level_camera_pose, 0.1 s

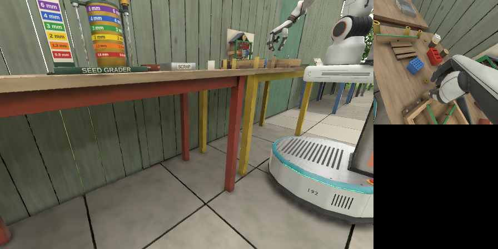R 718 -141 1373, 2 100 1, -94 2 33, 24, tips 21 44 177, 33 89 178, 9 89 177, -14 57 94, -31 56 83. Base. Camera 807, -1 33 94, 100 2 0
R680465593502600501406502533024t500500500i500500500m500500500r500500500l500500500 B500500500

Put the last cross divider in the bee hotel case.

R668465586501600500401500517024r500500499l501499501
